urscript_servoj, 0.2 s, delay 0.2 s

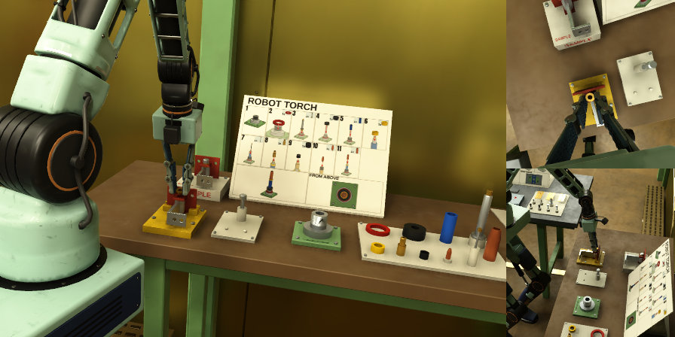R joints 3 27 18 113 -15 31 9, 515 109 93, 19 5 -98, 27 -96 0, 19. Torso joints 324. Camera -369 -448 472, 88 37 -30, 41 -91 9
servoj([0.0463, 0.4652, 0.3168, 1.9753, -0.2615, 0.5375, 0.1634])
rq_move(221)
set_torso([0.324])

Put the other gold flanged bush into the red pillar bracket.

servoj([0.0397, 0.4759, 0.3082, 1.9869, -0.2707, 0.5135, 0.1715])
rq_move(238)
